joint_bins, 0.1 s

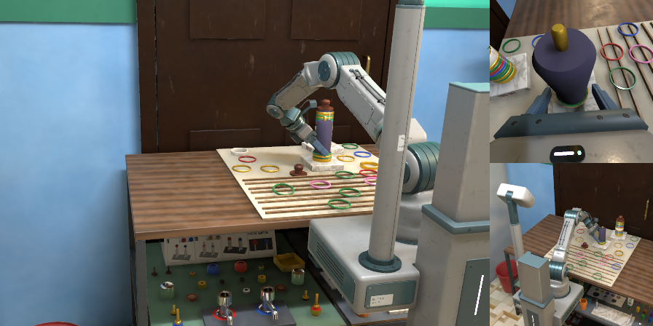R joints -13 57 0 67 -45 75 -56, 694 -10 72, 0 -71 -71, -100 1 -1, 80. Torso joints 444. Base. Camera -997 681 599, 92 -23 -31, -23 -97 3

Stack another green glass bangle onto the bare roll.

124 128 128 124 134 140 135 185 128 128 128 128
